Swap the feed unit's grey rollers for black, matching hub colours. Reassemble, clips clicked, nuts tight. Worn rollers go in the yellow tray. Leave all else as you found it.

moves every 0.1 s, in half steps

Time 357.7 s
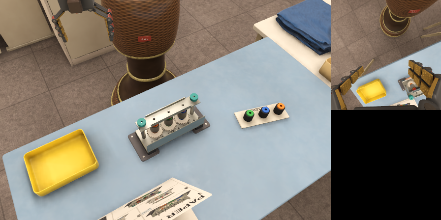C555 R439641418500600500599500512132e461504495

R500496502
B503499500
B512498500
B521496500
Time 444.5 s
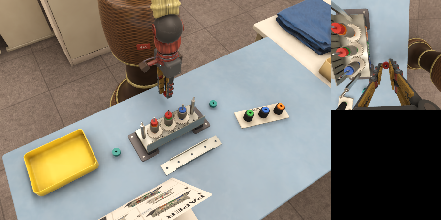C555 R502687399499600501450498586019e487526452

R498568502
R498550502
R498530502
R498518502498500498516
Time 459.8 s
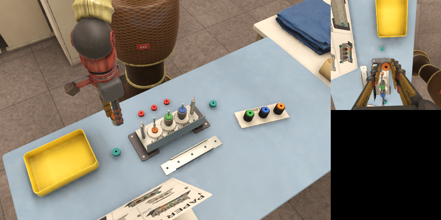C555 R462656353500600500450500586030e466528441

R395500473
R397508471
R401518471
R415542476
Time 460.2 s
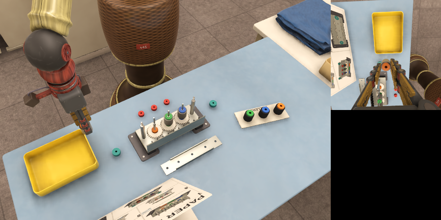C555 R440659347500600501450499586030e456534435

R431564481
R454576490
R476572495
R494556500
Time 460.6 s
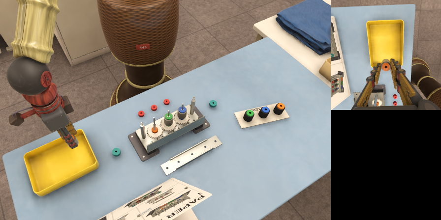C555 R429674344500600501450499586030e449544429

R502536502
R504516502
hold
hold
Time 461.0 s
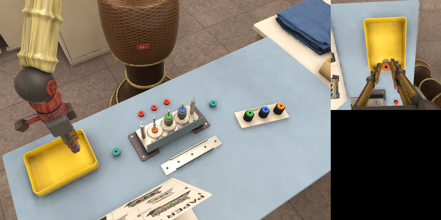C555 R429679343500600500450500586030e449547427

hold
hold
hold
R506496502
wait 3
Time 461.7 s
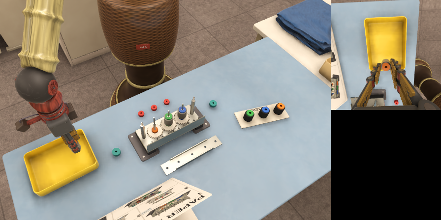C555 R430679343500600500450500586030e449547427

R502516502
R502538502
R502554504
R502550502
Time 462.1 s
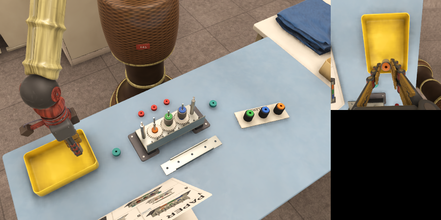C555 R430686343500600501450499586030e449552425

R502536502
R502520502498500500516
R502506502
R502500504
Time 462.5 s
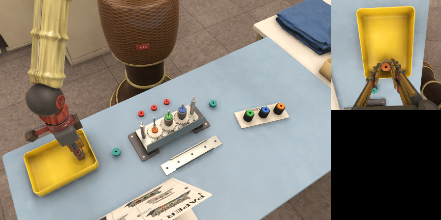C555 R430692343500600500450500586030e448555423

hold
hold
hold
R500496502
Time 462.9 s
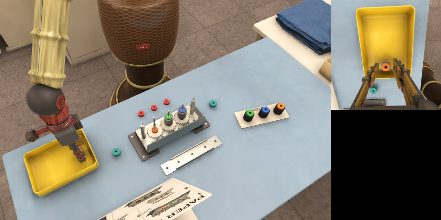C555 R430693343500600500450500586046e448555423

hold
hold
hold
R502476502
R504452502
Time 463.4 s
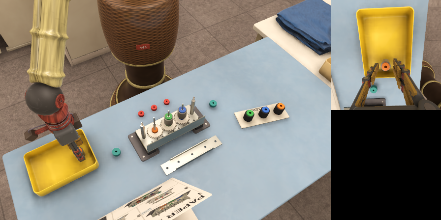C555 R430690343500600500450500586046e448555423

R506420502
R512404507
R528396509
R549404514
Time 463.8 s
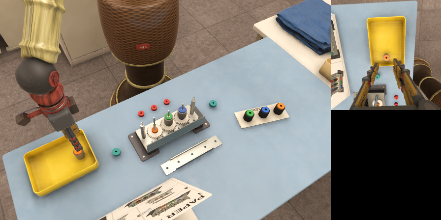C555 R433671345500600499450501586046e451543429

R575424520
R593446523
R605472527
R609488527
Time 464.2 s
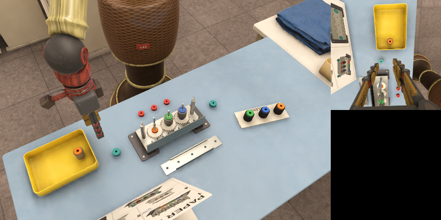C555 R453662349499600500450500586046e460533436

R609496529
R609496527
R607496529
R607498529
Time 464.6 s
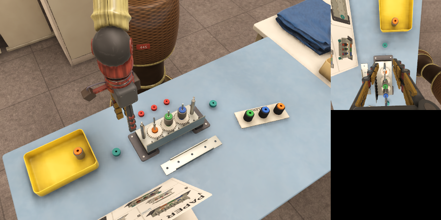C555 R475662355499600500450500586046e471529439

R607498529
R607498529
R607496527
R607496527
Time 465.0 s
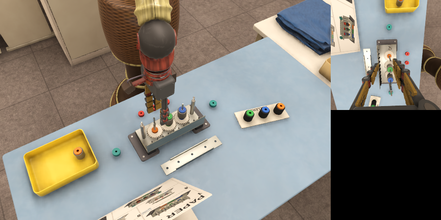C555 R498662360499600500450500586046e482528442

R607496527
R605496529
R605496527
R605496527
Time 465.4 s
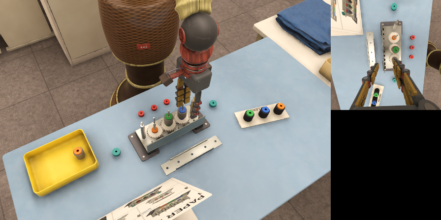C555 R521662366499600500450500586046e493528445

R605498527
R605496529
R605496529
R605496527
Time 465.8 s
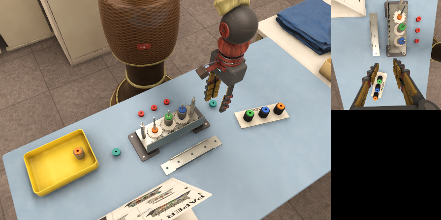C555 R543662372499600500450499586046e504529447

R605498527
R607496527
R605496529
R605496527
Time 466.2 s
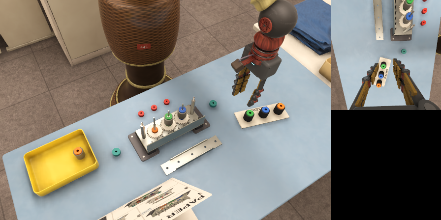C555 R566662377499600500450499586046e515533449

R605496527
R605498527
R605500529
R603508529
